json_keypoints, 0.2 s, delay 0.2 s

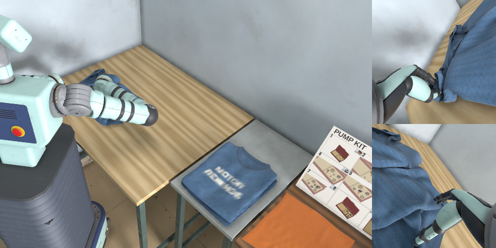R 443 -256 45, 1 1 -100, 89 -46 0, 81, tips 13 -10 103, 18 88 105, 3 89 105. L 477 52 31, 13 5 -99, -93 -34 -14, 0, tips 14 -34 103, 18 -46 105, 4 -46 104. Base. Camera -831 -698 1174, 72 5 -69, 12 -99 5
{"right": {"points": [441.7, -257.3, 164.9, 398.1, -232.6, 44.8, 487.6, -278.6, 45.0], "thumb": [12.6, -10.3, 103.2], "index": [17.8, 88.1, 104.6], "middle": [3.1, 89.2, 105.2]}, "left": {"points": [461.7, 45.7, 150.0, 467.9, 48.6, 29.8, 486.4, 55.4, 32.6], "thumb": [13.7, -34.0, 103.1], "index": [18.0, -46.3, 104.9], "middle": [3.8, -46.0, 103.7]}, "base": [0.0, 0.0, 0.000]}

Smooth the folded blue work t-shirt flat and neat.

{"right": {"points": [441.0, -258.2, 162.7, 396.7, -234.0, 42.8, 486.0, -280.3, 42.7], "thumb": [12.7, -10.6, 103.2], "index": [17.8, 89.3, 104.1], "middle": [3.2, 89.5, 105.1]}, "left": {"points": [461.6, 45.7, 150.0, 467.7, 48.6, 29.8, 486.3, 55.4, 32.6], "thumb": [15.1, -49.8, 96.1], "index": [16.8, -34.2, 99.7], "middle": [3.9, -42.2, 101.9]}, "base": [0.1, 0.1, 0.000]}
